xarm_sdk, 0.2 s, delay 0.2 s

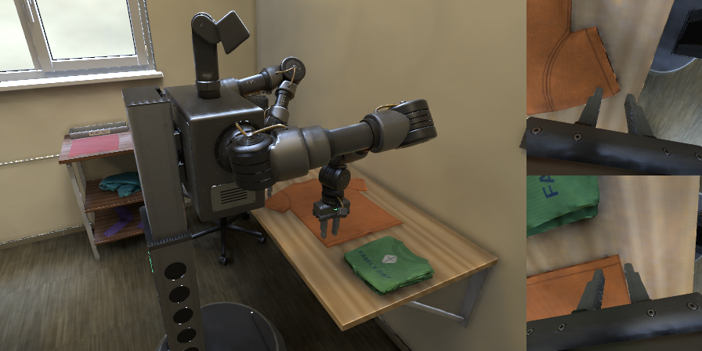R 380 -135 53, 0 0 -100, -100 2 0, 32. L 289 185 50, 0 0 -100, -100 2 0, 34. Base. Camera -176 -863 723, 36 82 -45, 91 -41 -1
right.set_servo_cartesian([379.8, -134.5, 52.5, 179.9, -0.3, -91.3])
right.set_gripper_position(244)
left.set_servo_cartesian([288.9, 185.5, 50.1, 179.8, 0.1, -91.1])
left.set_gripper_position(260)
base.move(0.0, 0.0, 0.0)

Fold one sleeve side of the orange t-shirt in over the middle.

right.set_servo_cartesian([379.0, -132.6, 47.0, 180.2, 0.1, -90.4])
left.set_servo_cartesian([287.3, 187.7, 47.4, 179.9, 0.0, -90.2])
base.move(0.1, 0.0, 0.0)
